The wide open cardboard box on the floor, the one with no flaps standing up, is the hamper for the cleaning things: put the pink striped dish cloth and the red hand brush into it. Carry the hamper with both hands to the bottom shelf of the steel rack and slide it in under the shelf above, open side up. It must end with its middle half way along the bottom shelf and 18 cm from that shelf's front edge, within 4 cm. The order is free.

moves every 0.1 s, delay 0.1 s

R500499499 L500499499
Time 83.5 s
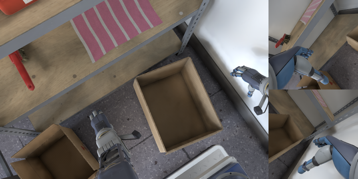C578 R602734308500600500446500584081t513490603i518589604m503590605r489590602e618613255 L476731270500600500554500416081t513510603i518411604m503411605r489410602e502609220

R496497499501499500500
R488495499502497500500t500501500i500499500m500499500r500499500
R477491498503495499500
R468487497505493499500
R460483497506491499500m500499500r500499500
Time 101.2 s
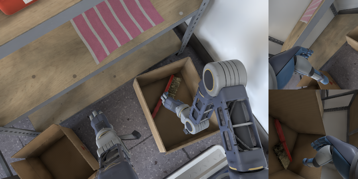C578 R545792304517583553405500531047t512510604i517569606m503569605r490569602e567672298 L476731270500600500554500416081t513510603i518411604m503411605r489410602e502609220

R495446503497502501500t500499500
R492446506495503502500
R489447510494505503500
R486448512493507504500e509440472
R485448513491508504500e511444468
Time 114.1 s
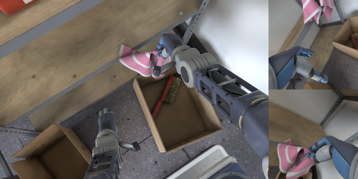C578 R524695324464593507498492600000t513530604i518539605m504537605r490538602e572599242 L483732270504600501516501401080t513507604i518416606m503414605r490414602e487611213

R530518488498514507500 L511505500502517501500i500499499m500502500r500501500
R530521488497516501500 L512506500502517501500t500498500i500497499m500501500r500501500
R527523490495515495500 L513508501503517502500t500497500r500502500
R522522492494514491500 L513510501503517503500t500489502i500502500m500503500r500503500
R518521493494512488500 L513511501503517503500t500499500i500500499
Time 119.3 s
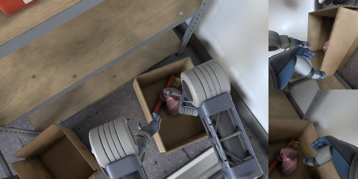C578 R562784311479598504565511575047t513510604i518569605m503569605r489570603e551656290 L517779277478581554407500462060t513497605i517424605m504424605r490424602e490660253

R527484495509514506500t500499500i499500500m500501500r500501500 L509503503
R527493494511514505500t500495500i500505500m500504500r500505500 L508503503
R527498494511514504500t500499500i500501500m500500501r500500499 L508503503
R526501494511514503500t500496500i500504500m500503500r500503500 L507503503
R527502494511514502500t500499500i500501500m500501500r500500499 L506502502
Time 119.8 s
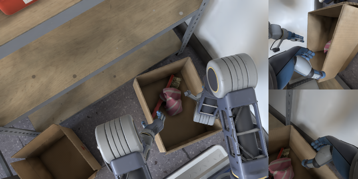C578 R576780309475592529582505557054t513506604i518573605m503573606r489573602e564658295 L521781279478581554407500462060t513497605i517424605m504424605r490424602e493662255

R526503493511513502500t500497500i500503500m500503499r500503500 L505501501
R524503494510513502500m500502500 L504501501
R518502496508510502500i500501500
R512501498506506501500 L501500501
R507500498503504501500
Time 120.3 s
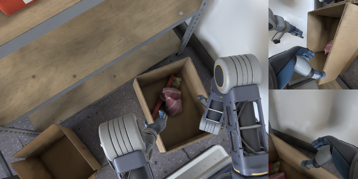C578 R587782307479585548592500539060t513503604i518575605m503576605r489576602e571667298 L523782280478581554407500462060t513497605i517424605m504424605r490424602e494663256

hold
hold
hold
hold
hold
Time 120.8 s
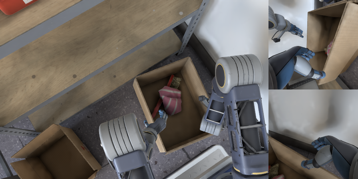C578 R588781306480585549593500538060t513503604i518575605m503576605r489576602e571667298 L523782280478581554407500462060t513497605i517424605m504424605r490424602e494663256

hold
hold
hold
hold
R501504498t500501500i500499500m500499500r500499500 L501504498t500499500m500501500r500502500
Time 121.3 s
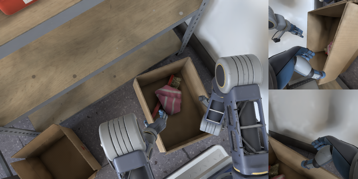C578 R588781306480585549593500538060t513503604i518575605m503576605r489576602e571667298 L523782280478581554407500462060t513497605i517424605m504424605r490424602e494663256

R501509497t500504500i500496500m500496500r500496500 L502510496t500491500i500505500m500503500r500505500
R502515495t500510500i500495500m500497500 L503517494t500496500i500504500m500504500
R503520493t500505500m500496500r500496500 L503521493t500496500i500504500m500505500r500505500
R503522492500499500500t500502500i500499500m500499500r500496500 L503524492500499500500t500498500i500504500m500505500r500504500
R503522493t501511499i500493499m500495499r500494500 L503524492t500493500i500504500m500502500r500505500
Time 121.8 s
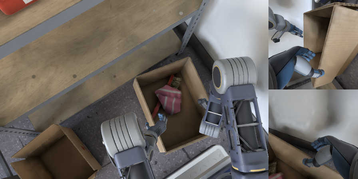C578 R589791304479585549592500538049t513510604i518571605m503572605r489571602e572678300 L524792276477581554408500462050t513492605i517429605m504430605r490430602e495674258

R504522492t500504500i500495500m500495500 L504523492t501479497i500511499m500505499
R504521492t500504500i500495500m500495500r500495500e504526500 L504522492t500497500i500505500m500505500r500505500
R502516494i500497500m500495500e505519500 L503518494t499500500i500503500
R501511496t500505500i500497500m500499500 L502513495t499506501m500503501
R501505498t501513498i500493499m500497499 L501506497
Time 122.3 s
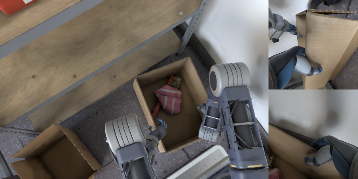C578 R590801300479585549592500539036t513516604i518564605m503565605r489564602e573690300 L526803273477581554408500461036t512484605i517436605m504435605r490436602e495686259

Rt500503500i500498500m500499500 L500502499
Rt500496500i500501500
Rt499500501i500497501m500496501r500495500 Lt500494500i500505500m500506500r500505500
hold
Rt500503500m500495500r500495500 Li500505500m500506500r500505500
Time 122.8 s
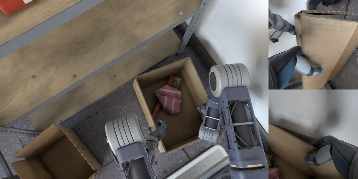C578 R591801300479585549592500539027t513521604i518559606m503562606r489561602e573690300 L526803273477581554408500461028t512481605i517440605m504440606r490439602e495687259

Rt500504500i500494500m500494500r500495500 Lt500495500i500505500m500506500r500505500
Rt500504500i500494500m500494500r500495500 Lt500495500i500505500m500506500r500505500
Ri500494500m500495500r500495500 Lt500495500i500505500m500506500r500505500
R500500500t500503500i500494500m500494500r500495500 Lt500495500i500505500m500506500r500505500
Rt500504500i500494500m500494500r500495500 Lt500500499i500505500m500506500r500505500
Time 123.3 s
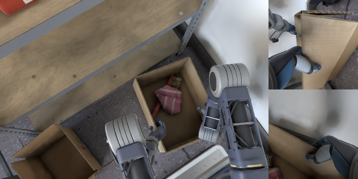C578 R591801300479585549592500539015t513525604i518551606m503554605r489554602e573690300 L526803273477581554408500461015t512476605i517447605m504449606r490446602e495687259

Rt500504500i500494500m500494500r500495500 Li500505500m500506500r500505500
Rt500499500i500494500m500494500r500495500 Li500506500m500506500r500505500
Rt500502499i500497499m500499499r500492500 Li500506500m500506499r500505500
Rt501517494i499489495m500496497r500498499 Li500506500m500501499r500505500
Rt504532485i499483491m500493495r501496498 Li500503500m500502499r500508500
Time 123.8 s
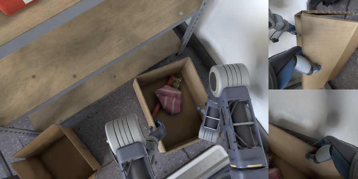C578 R591801300479585549592500539010t513526605i518547606m503549605r489548603e573691300 L526803273477581554408500461010t512477604i517454606m504455606r490454602e495687259

Rt506540478i498478488m501490495r501493497 Lt502484495i500508496m500505497
Rt506538478r501494498 Lt504470488i499515492m500510495r500504498
Lt505462480i499520488m501512493r501508496
R500498500501500500500r501493497 L500498499i498519489
R500492501502500501500 L500492500502500501500t506463480i498520489m503513493r501507496
